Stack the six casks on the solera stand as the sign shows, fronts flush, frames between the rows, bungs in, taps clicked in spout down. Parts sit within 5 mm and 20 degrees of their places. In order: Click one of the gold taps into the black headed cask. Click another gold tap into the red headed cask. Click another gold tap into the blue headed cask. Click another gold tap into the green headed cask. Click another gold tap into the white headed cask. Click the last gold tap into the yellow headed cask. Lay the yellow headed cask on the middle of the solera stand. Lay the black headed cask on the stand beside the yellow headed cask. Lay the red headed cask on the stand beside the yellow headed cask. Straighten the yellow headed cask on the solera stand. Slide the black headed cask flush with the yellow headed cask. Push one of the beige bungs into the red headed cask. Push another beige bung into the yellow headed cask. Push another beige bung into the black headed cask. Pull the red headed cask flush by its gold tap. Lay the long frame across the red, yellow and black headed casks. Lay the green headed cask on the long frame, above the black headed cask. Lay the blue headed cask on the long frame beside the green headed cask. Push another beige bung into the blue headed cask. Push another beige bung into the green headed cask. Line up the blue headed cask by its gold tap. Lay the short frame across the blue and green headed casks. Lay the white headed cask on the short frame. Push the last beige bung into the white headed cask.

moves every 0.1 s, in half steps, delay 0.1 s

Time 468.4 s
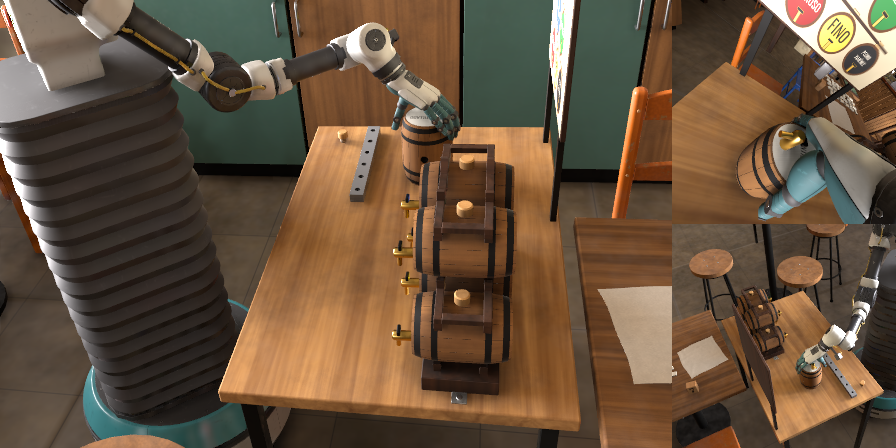C537 R530700595500600500594500466096t515480620i521623611m503620617r487616616l473610598e430653576

Rt500500499i500496504
Ri500491508
Ri500490507
Rt501500500m501498500
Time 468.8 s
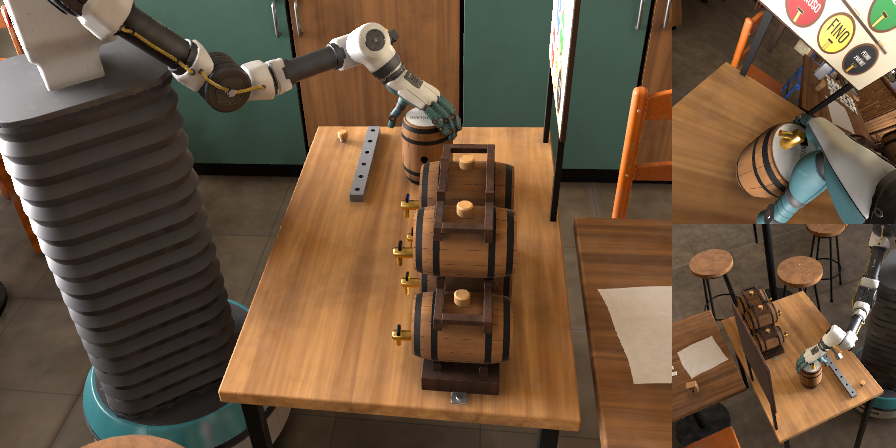C537 R530699595500600500594500466096t515478617i521621615m503617619r487617616l473611597e431653576

Rt500500501i500494503
Ri500495503m500499500
Rt499500500
Ri500496502
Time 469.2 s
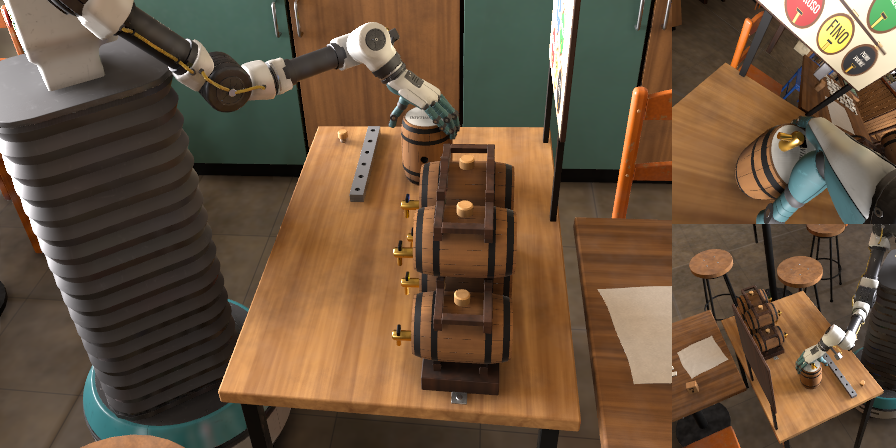C537 R530699594500600500594500466096t515478618i521617618m504616619r487617616l472611597e431653576

Ri500496502
hold
R496492502
R498468501
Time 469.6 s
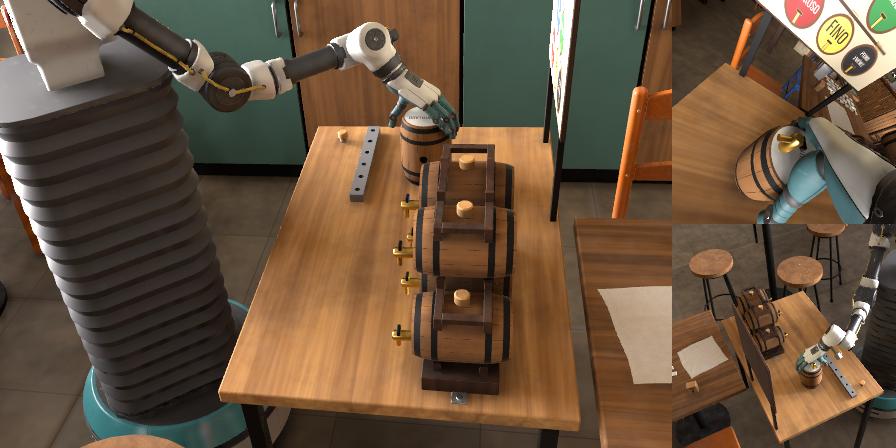C537 R530699594500600500594500466096t515478618i521615619m504616620r487617616l472612597e431653576

R502440499i499497501
R506418498
R507416497i500502499
R507426497502500499500
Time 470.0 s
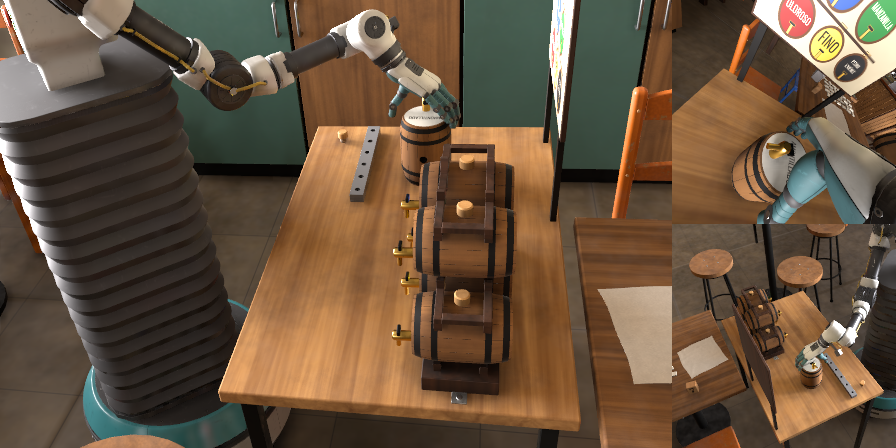C537 R530691594500600500594500466096t515478618i521612620m504616620r487617616l472612597e432652576

R506446493506498500500i500503499
R506474484515496500500
R511496474524492501500
R512510467532488500500
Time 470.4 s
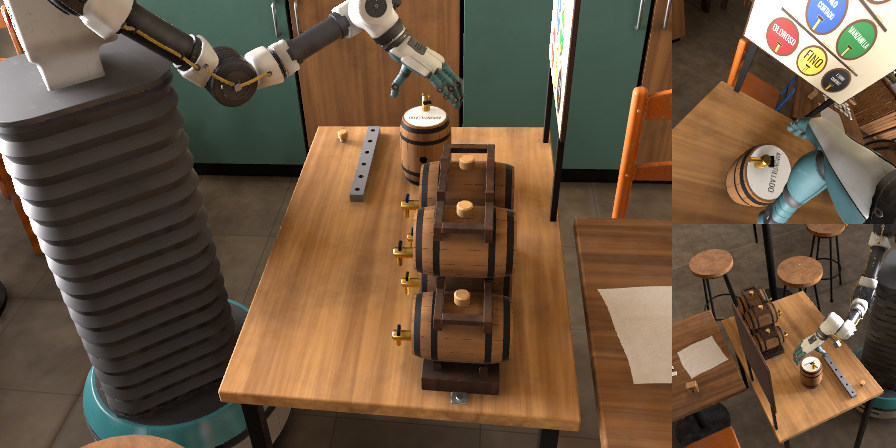C537 R532680593500600506595502467096t515478618i521615619m504616620r487617616l472612597e435651572

R512512462539486499500
R510512461542486496500
R507514460542486496500
R502518462542486496500
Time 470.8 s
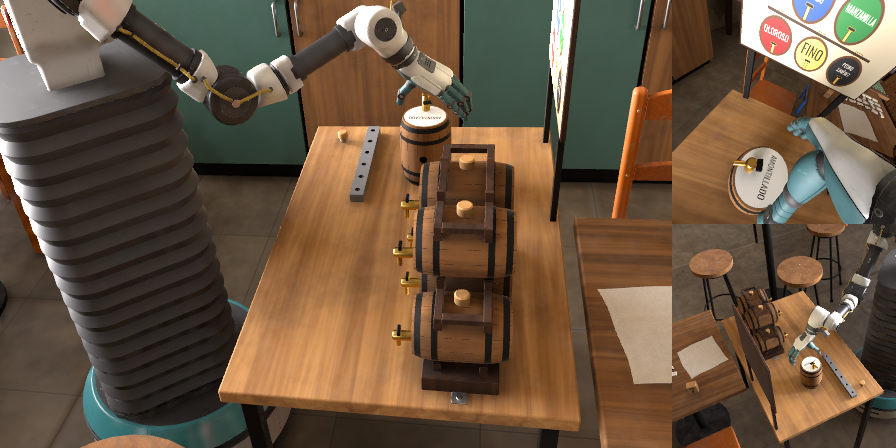C537 R535683586499595531597508478096t515478618i521615619m504616620r487617616l472612597e435655555

R500520463542486496500
R498524464543488495500
R496524465543490493500
R494526466544490492500
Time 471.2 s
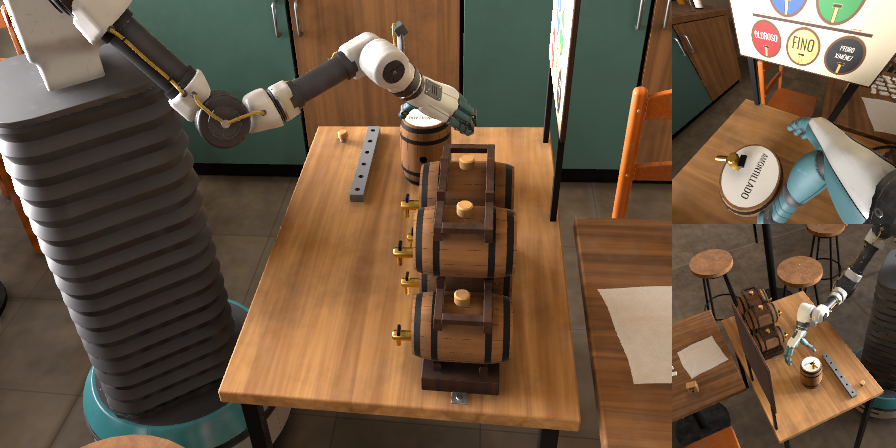C537 R536688580498583555599510489096t515478618i521615619m504616620r487617616l472612597e433656538

R492526466544492490500
R491528467544494490500
R488528470542498491500
R485526474540500492500
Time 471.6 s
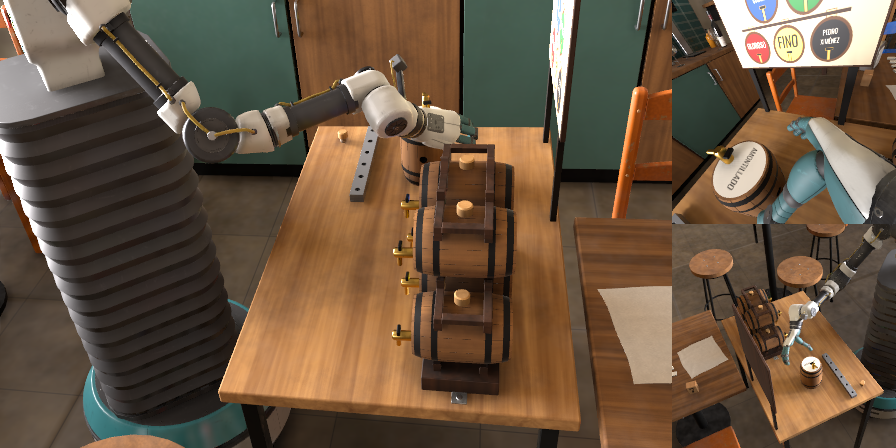C537 R535692575498567574600507496096t515478618i521615619m504616620r487617616l472612597e431654527

R483524479536502494500
R480522484536502492500
R480520489532504493500
R481514491527506493500
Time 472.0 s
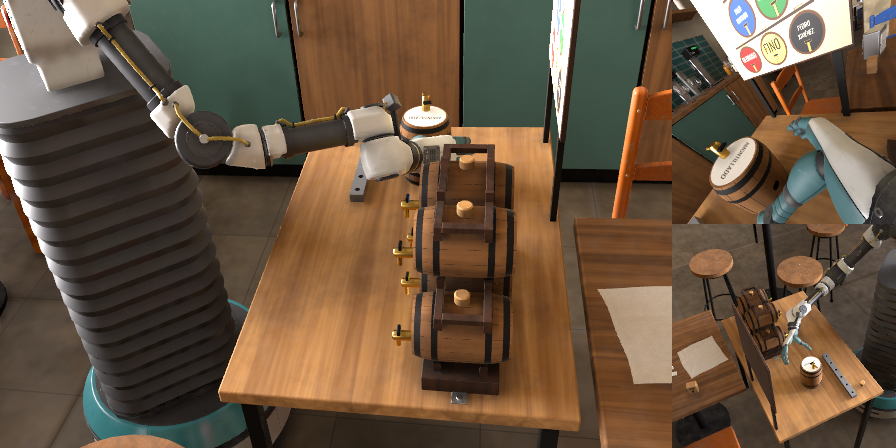C537 R533697571501547588600503497096t515478618i521615619m504616620r487617616l472612597e430653521

R484508498520504496500
R492508516512502497500
R498508531
R499504529502500499500
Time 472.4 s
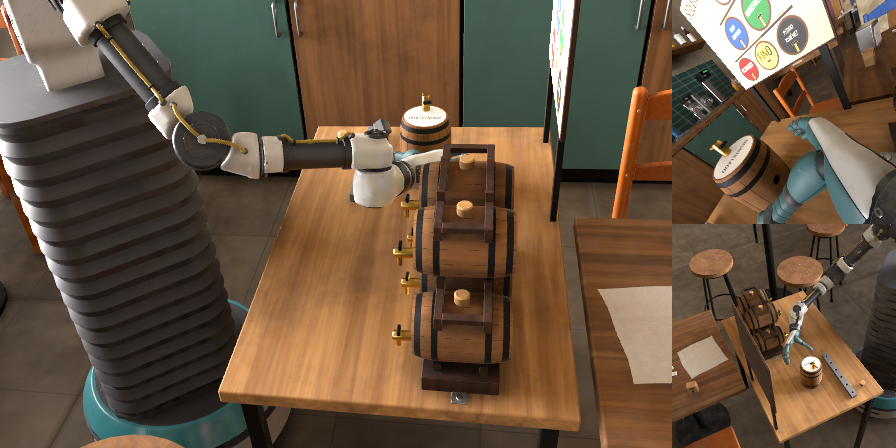C537 R530700570505534594600500494096t515478618i521615619m504616620r487617616l472612597e430652520

hold
hold
R496496502
hold
